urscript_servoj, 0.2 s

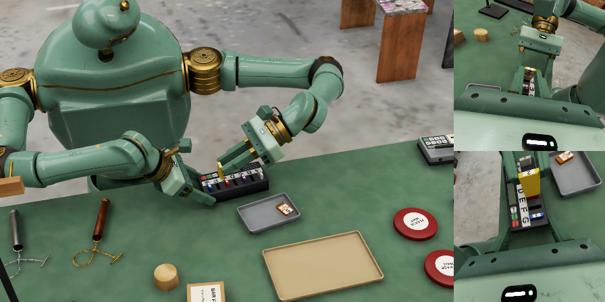R joints 113 2 -79 84 -96 69 -40, 520 194 881, -12 69 -71, 99 17 0, 70. L joints 103 80 -64 110 -56 74 -75, 529 244 954, 16 -89 -43, -98 -19 1, 21. Torso joints 95. Camera 1515 144 1801, -77 8 -63, 14 99 -4
servoj([1.9722, 0.0395, -1.3717, 1.4616, -1.6675, 1.2068, -0.7012]) # right
rq_move(93) # right
servoj([1.7935, 1.3971, -1.1251, 1.9269, -0.9848, 1.2850, -1.3154]) # left
rq_move(207) # left
set_torso([0.095])

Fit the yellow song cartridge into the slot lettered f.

servoj([1.9701, 0.0394, -1.3716, 1.4623, -1.6686, 1.2039, -0.6995]) # right
rq_move(118) # right
servoj([1.7574, 1.3977, -1.1348, 1.9447, -0.9679, 1.2438, -1.3497]) # left
rq_move(255) # left
